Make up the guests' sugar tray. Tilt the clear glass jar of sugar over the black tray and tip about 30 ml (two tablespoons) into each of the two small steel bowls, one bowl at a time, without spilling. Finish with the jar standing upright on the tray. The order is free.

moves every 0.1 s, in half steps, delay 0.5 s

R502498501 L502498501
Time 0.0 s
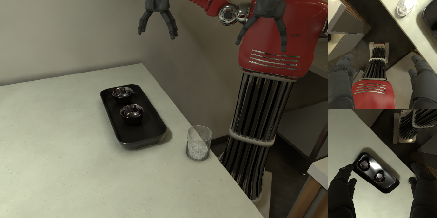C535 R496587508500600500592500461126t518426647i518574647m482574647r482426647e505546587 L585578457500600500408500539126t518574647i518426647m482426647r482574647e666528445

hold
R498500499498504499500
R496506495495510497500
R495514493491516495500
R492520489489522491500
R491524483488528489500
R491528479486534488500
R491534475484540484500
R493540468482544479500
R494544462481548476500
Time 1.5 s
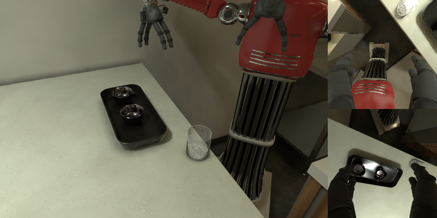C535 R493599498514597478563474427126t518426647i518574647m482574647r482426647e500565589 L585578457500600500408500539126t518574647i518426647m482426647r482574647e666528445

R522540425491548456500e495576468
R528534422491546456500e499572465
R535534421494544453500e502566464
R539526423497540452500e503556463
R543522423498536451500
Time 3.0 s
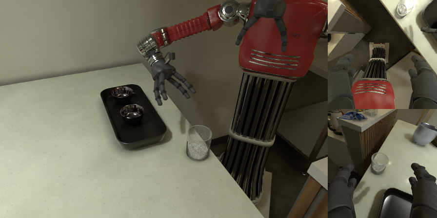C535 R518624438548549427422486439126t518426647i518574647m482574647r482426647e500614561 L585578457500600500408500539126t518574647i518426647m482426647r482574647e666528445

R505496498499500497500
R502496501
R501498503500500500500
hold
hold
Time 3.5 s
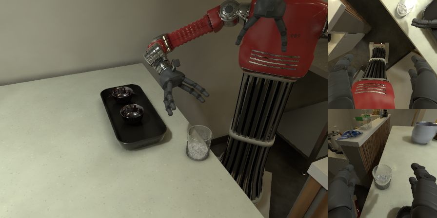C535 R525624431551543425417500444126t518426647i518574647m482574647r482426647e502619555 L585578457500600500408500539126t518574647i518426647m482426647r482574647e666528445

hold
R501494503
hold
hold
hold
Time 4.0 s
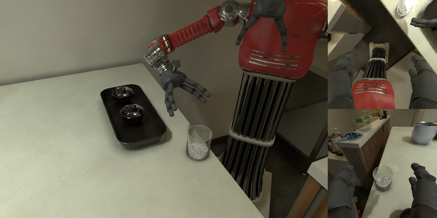C535 R525624431551542425417500444126t518426647i518574647m482574647r482426647e502619555 L585578457500600500408500539126t518574647i518426647m482426647r482574647e666528445

R502496501
Re514524492
Re525544484
Re529548482
Re533550477
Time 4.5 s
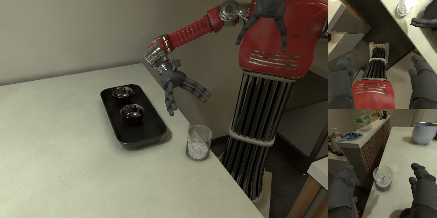C535 R525624431551542425417500444126t518426647i518574647m482574647r482426647e502618555 L585578457500600500408500539126t518574647i518426647m482426647r482574647e666528445

Re535548474
Re536546472
Re538544469
Re542542466
Re535532471
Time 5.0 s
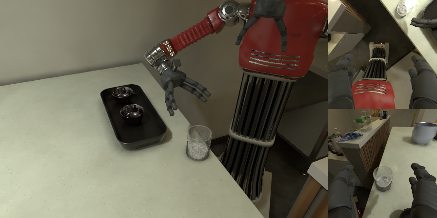C535 R525624431551542425417500444126t518426647i518574647m482574647r482426647e508628551 L585578457500600500408500539126t518574647i518426647m482426647r482574647e666528445

hold
hold
hold
hold
hold
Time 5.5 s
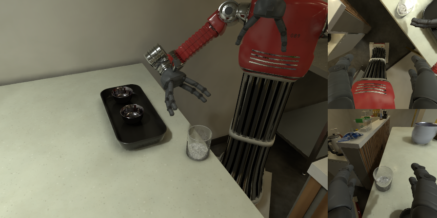C535 R525624431551542425417500444126t518426647i518574647m482574647r482426647e518640543 L585578457500600500408500539126t518574647i518426647m482426647r482574647e666528445

R503514499t500503500i500497500m500497500r500503500
R504532497t500507500i500494500m500494500r500506500
R507550492t500509500i500491500m500491500r500509500
R509560489t500508500i500493500m500493500r500507500
R512564484t500505501i500491502m500491502r500509502
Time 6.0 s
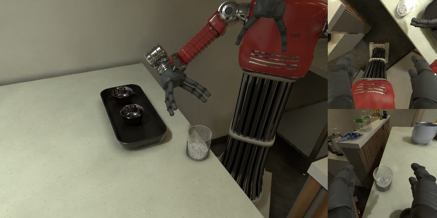C535 R525624431551542425417500444126t518426647i518574647m482574647r482426647e518640543 L585578457500600500408500539126t518574647i518426647m482426647r482574647e666528445

R515562481t500496500i500500499m500500499r500500499
R519558474t500498499i500499499m500499499r500501499
R524554470t500502499i500500499m500500499r500500499
R527546465t500504500i500498500m500498500r500502500
R529536461t500512502i500482502m500482502r500518502
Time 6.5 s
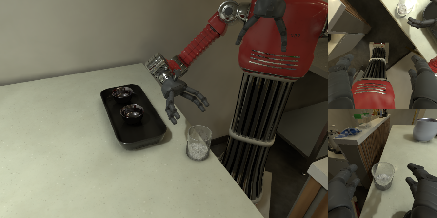C535 R526636429551542425417500444111t518437647i518564647m482564647r482436647e523645543 L585578457500600500408500539126t518574647i518426647m482426647r482574647e666528445

R523524467t500501500i500499500m500499500r500501500
R517514478t500499499i500504499m500504499r500496499
R510504490
hold
hold
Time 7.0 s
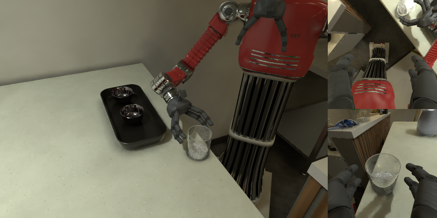C535 R532651420551542425417500444107t518438647i518560647m482560647r482440647e530649538 L585578457500600500408500539126t518574647i518426647m482426647r482574647e666528445

Rt500504500i500498500m500498500r500502500
Rt500507500i500495500m500495500r500505500
Ri500495500m500495500r500505500
Rt500503500i500495500m500495500r500505500
Ri500495500m500495500r500505500
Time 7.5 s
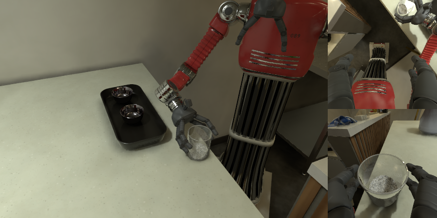C535 R535654416551542425417500444106t518439646i518561647m482561647r482439647e531649535 L585578457500600500408500539126t518574647i518426647m482426647r482574647e666528445

Ri500495500m500495500r500505500
Rt500502500i500495500m500495500r500505500
Rt500503500i500495500m500495500r500505500
Rt500504500i500495500m500495500r500505500
Rt500504500i500495500m500499500r500505500
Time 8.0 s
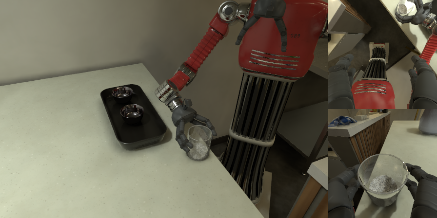C535 R535654416551542425417500444091t518446646i518553646m482553646r482447646e531649536 L585578457500600500408500539126t518574647i518426647m482426647r482574647e666528445

Rt500503500i500495500r500501500
Rt500503500i500495500
Rt500503500i500499500
Rt500504500
hold
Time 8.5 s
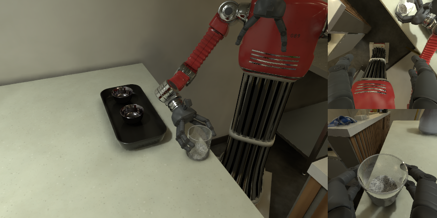C535 R535654416551542425417500444081t518450646i518547646m482550646r482452646e531649536 L585578457500600500408500539126t518574647i518426647m482426647r482574647e666528445

Rt500504500i500490500m500491500r500509500
Rt500514499i500475497m500475498r500525498
Rt500524497i500462492m500461494r500538493
Rt500526496i500460490m500459492r500540491
Rm500460492r500540491
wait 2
R499480502
R498460503
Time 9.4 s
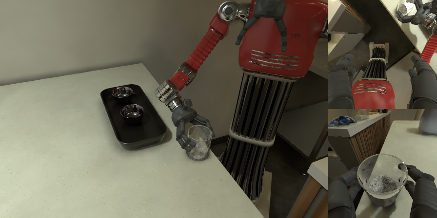C535 R535654416551542425417500444071t518456646i518543647m482548646r482454646e531649535 L585578457500600500408500539126t518574647i518426647m482426647r482574647e666528445

R496432507501502498500 L501496503
R489416515505506496500
R476420530512512491500
R464432544520518484500e471480516
R461456549522520481500
R461470549522520481500 L501498503
R460482551523520479500
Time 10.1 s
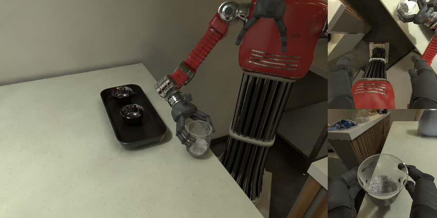C535 R535645417550543425416501445071t518456646i518543647m482548646r482454646e528646535 L585578457500600500408500539126t518574647i518426647m482426647r482574647e666528445

R462488547522520478500
R462492547520520477500
R460494546520520477500
R461494545518520476500
R464496544515520477500
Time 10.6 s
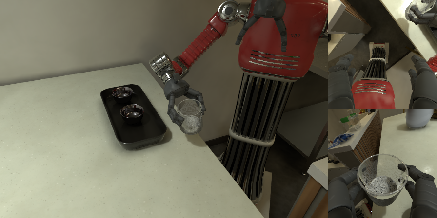C535 R524632429544550425410524463071t518457646i518543647m482548646r482454646e520642542 L585578457500600500408500539126t518574647i518426647m482426647r482574647e666528445

R463498546516520475500
R461498545517520473500
R460498542515518474500
R461500540513518473500
R463502541513520473500
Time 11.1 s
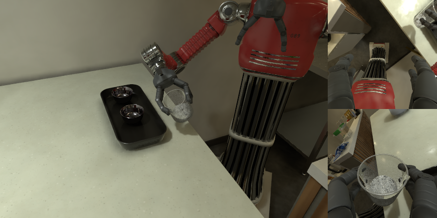C535 R513631441542553426414549487071t518457646i518543647m482548646r482454646e517640551 L585578457500600500408500539126t518574647i518426647m482426647r482574647e666528445

R460504542511522472500
R461504540511520472500
R460504539509520471500
R462504536509518473500
R465506533506516473500
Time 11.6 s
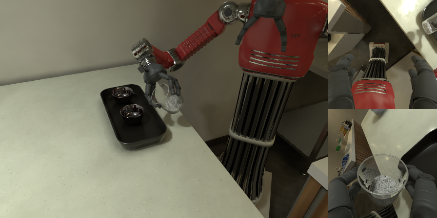C535 R503632452542553426429570510071t518457646i518543647m482548646r482454646e516639559 L585578457500600500408500539126t518574647i518426647m482426647r482574647e666528445

R474504526505514480500
R484502516502510488500
R491500508501504494500
R498498503
hold
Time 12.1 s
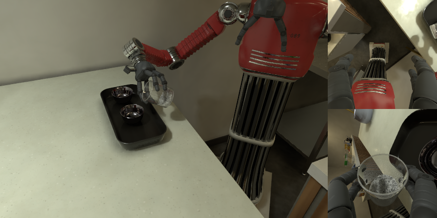C535 R492634463541549423454584528071t518457646i518543647m482548646r482454646e516640565 L585578457500600500408500539126t518574647i518426647m482426647r482574647e666528445

hold
hold
hold
hold
hold
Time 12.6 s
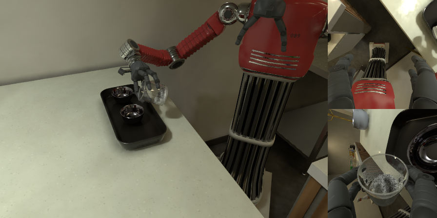C535 R488635466541546421463587532071t518457646i518543647m482548646r482454646e517640566 L585578457500600500408500539126t518574647i518426647m482426647r482574647e666528445

hold
hold
hold
hold
hold
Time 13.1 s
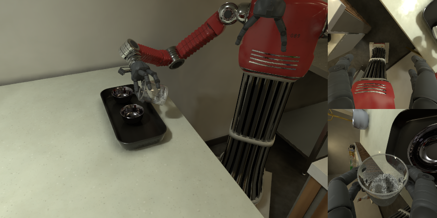C535 R488635466541546421463587532071t518457646i518543647m482548646r482454646e517640566 L585578457500600500408500539126t518574647i518426647m482426647r482574647e666528445

hold
R493500501502500488500
R487506499505500475500
R487508499506500469500
R488506500505500466500
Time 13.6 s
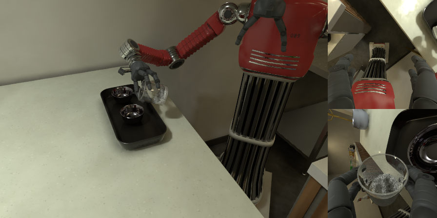C535 R488635466541546421463587532071t518457646i518543647m482548646r482454646e517640566 L585578457500600500408500539126t518574647i518426647m482426647r482574647e666528445

R488504500506500464500
R488502500506500464500
R487502499506502464500
R487500499506502464500
R487496499506500464500t500528494i500458488m500457490r500542489
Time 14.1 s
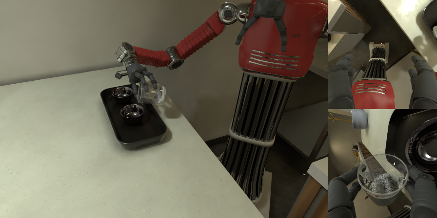C535 R486637465549541423479591535071t518457646i518543647m482548646r482454646e515639562 L585578457500600500408500539126t518574647i518426647m482426647r482574647e666528445

R485494498506500464500
R487494499504500468500
R489494499504500472500
R493494501504500481500
R496494503501500489500
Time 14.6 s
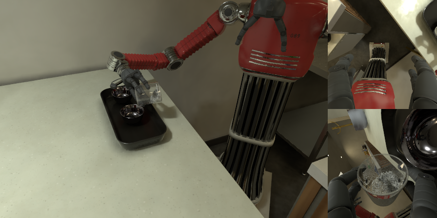C535 R483638465560526424511591540071t518457646i518543647m482548646r482454646e513636555 L585578457500600500408500539126t518574647i518426647m482426647r482574647e666528445

hold
R502496501500500504500
R506496501499500513500
R512498502497500521500
R516500504495500529500
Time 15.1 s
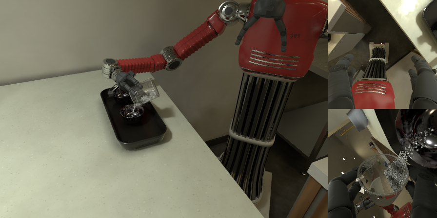C535 R480637464565513425533584543071t519457646i518544646m482548646r482455646e512634550 L585578457500600500408500539126t518574647i518426647m482426647r482574647e666528445

R515498506493500533500
R515496506494500536500
R516496504494500536500
R516494504494500536500
R514492503494500536500
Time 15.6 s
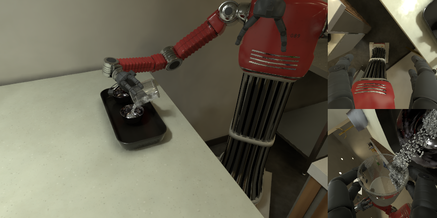C535 R481637464563519425523588542071t519457646i518544646m482548646r482455646e513635553 L585578457500600500408500539126t518574647i518426647m482426647r482574647e666528445

R514488503494500536500
R514486503495500534500
R511486504495500534500e509508517
R510484503494500531500
R508488502496500519500
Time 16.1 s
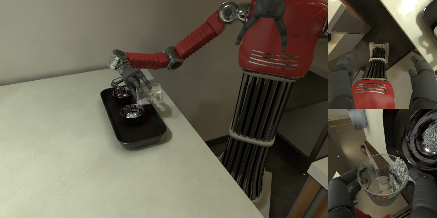C535 R485637465554535423492593537071t519457646i518544646m482548646r482455646e515638561 L585578457500600500408500539126t518574647i518426647m482426647r482574647e666528445

hold
hold
hold
hold
hold
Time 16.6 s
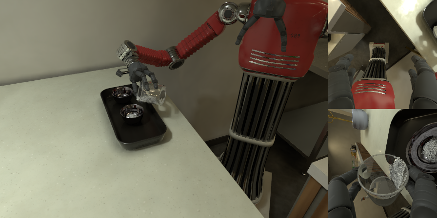C535 R487635465541546421464587532071t519457646i518544646m482548646r482455646e517640565 L585578457500600500408500539126t518574647i518426647m482426647r482574647e666528445

hold
R491494525500504500500
R479492550501510498500
R469492572500516496500
R464494585499518493500
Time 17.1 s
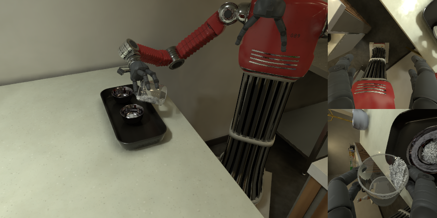C535 R487635465540546421463587532071t519457646i518544646m482548646r482455646e517640565 L585578457500600500408500539126t518574647i518426647m482426647r482574647e666528445

R458500591500520488500
R456504586500520484500
R463508571499516477500
R466512557499512469500
R471510539498508467500
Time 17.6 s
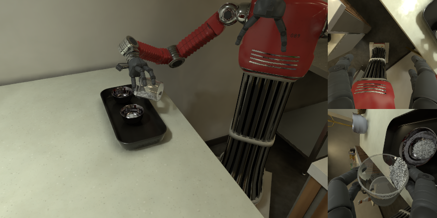C535 R482634477534546418468588536071t519457646i518544646m482548646r482455646e519641575 L585578457500600500408500539126t518574647i518426647m482426647r482574647e666528445

R478506527498504467500
R482502515499502469500
R487500507498500471500
R489500503498500471500
R489498503497500469500
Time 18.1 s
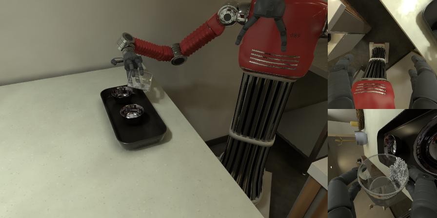C535 R471637497531537412496593538071t519457646i518544646m482548646r482455646e522642582 L585578457500600500408500539126t518574647i518426647m482426647r482574647e666528445

R486494504496500466500
R485494503496500466500
R486494501497502469500
R489494503498502471500
R492494502498500478500
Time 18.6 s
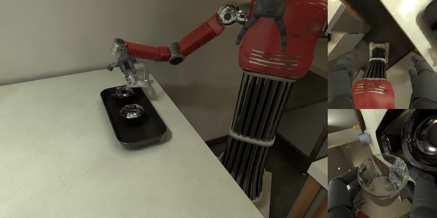C535 R467638499538526411520591536071t519457646i518544646m482548646r482455646e519640579 L585578457500600500408500539126t518574647i518426647m482426647r482574647e666528445

R495494502499500486500
R496496503499500490500
R499496502498500495500
R499496502499500497500
hold
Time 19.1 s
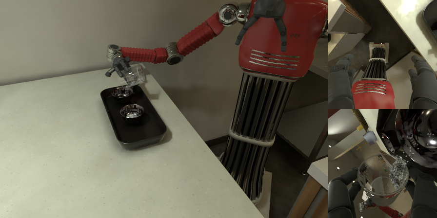C535 R463636500543511410546582532071t519457646i518544646m482548646r482455646e516637574 L585578457500600500408500539126t518574647i518426647m482426647r482574647e666528445

hold
hold
hold
hold
hold
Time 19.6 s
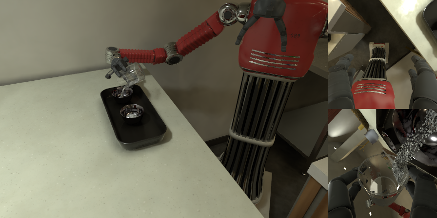C535 R462636500544507411552579532071t519457646i518544646m482548646r482455646e516637574 L585578457500600500408500539126t518574647i518426647m482426647r482574647e666528445

hold
R502498501501500507500
R504498500503500515500
R505498498502500524500
R506498497503498531500
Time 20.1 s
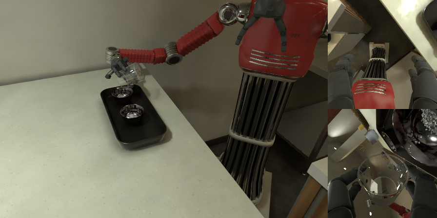C535 R462636500544507410552579532071t519457646i518544646m482548646r482455646e516637574 L585578457500600500408500539126t518574647i518426647m482426647r482574647e666528445

R508498493504496534500
R510496487504494534500
R513496482502492533500
R514494478501490535500
R513492477501490535500
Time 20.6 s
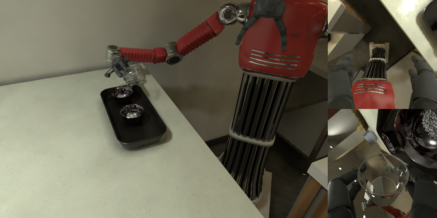C535 R463637499543515411540586533071t519457646i518544646m482548646r482455646e516637575 L585578457500600500408500539126t518574647i518426647m482426647r482574647e666528445

R511488476499490534500
R513486473499488534500
R513486473500488532500
R512484470497488533500
R511482472496488532500
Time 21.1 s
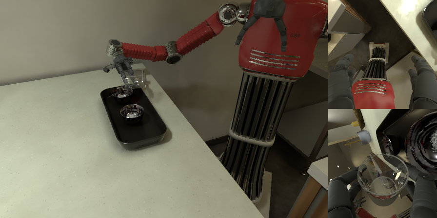C535 R466637495541531414507593537071t519457646i518544646m482548646r482455646e515636576 L585578457500600500408500539126t518574647i518426647m482426647r482574647e666528445

R511482472497486533500
R510480469495486534500
R510482466493486533500
R511484467494486531500
R510484466494486531500
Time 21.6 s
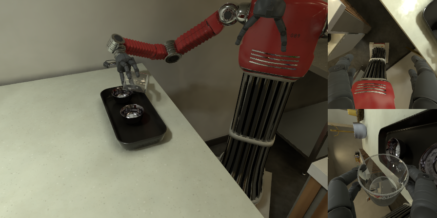C535 R469634487538543419473590535071t519457646i518544646m482548646r482455646e513634574 L585578457500600500408500539126t518574647i518426647m482426647r482574647e666528445

R511486465493486533500
R509488464491486532500
R509492464490486531500
R510492462488486530500
R510494462488486530500
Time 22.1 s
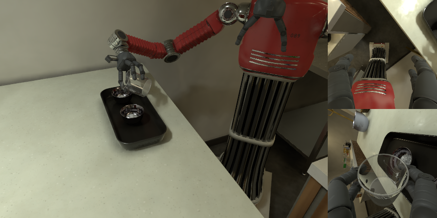C535 R472631478534551422442578526071t519457646i518544646m482548646r482455646e511632569 L585578457500600500408500539126t518574647i518426647m482426647r482574647e666528445

R508496461488484530500
R509498459488484530500
R509500459486486529500
R508500457483484530500
R508502457484484528500
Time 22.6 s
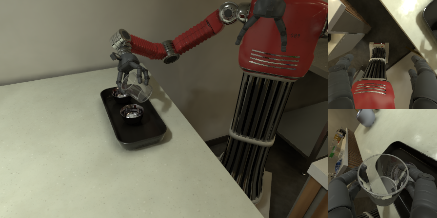C535 R474629467529554421419558510071t519457646i518544646m482548646r482455646e510632564 L585578457500600500408500539126t518574647i518426647m482426647r482574647e666528445

R509504455483484527500
R509508455483484527500
R510512453481484526500
R511524451482484524500
R513546452483484522500
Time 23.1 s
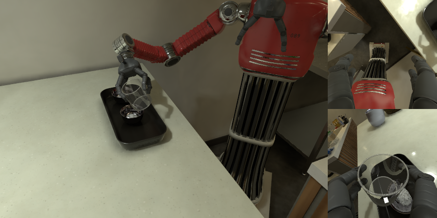C535 R476630454526551418406532490071t519457646i518544646m482548646r482455646e511633557 L585578457500600500408500539126t518574647i518426647m482426647r482574647e666528445

R509568468488488514500
R505586487
R501570498
R502546501
R501518503
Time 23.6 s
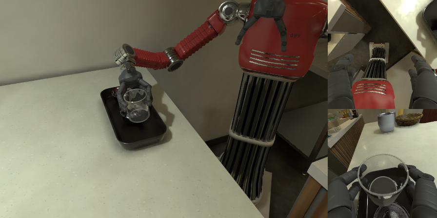C535 R478636441528544415404506472071t519457646i518544646m482548646r482455646e515637547 L585578457500600500408500539126t518574647i518426647m482426647r482574647e666528445

hold
hold
hold
R502500501500500500500t500521497i500467493m500466495r500533494
Rt500507500i500488500m500488500r500511500
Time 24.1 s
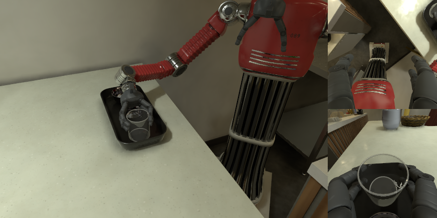C535 R479653437530542414405501468071t519457646i518544646m482548646r482455646e519641545 L585578457500600500408500539126t518574647i518426647m482426647r482574647e666528445

R501498503500500500500t500499500i500500501m500500501r500500501
R499498502i500501500m500501500r500499500
hold
Rt500501500r500500499
Rt500498500i500502500m500502500r500498500
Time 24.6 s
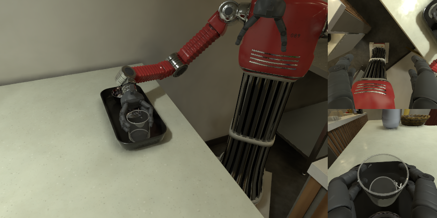C535 R479653437529542414405500468071t519457646i518544647m482548646r482455646e519641545 L585578457500600500408500539126t518574647i518426647m482426647r482574647e666528445

Rt500492500i500506500m500506500r500494500
Rt500488500i500510499m500510500r500491500
Rt500488500i500511499m500510500r500490500
Rt500492500i500509500m500509500r500491500
Rm500504500r500495500
Rm500501500
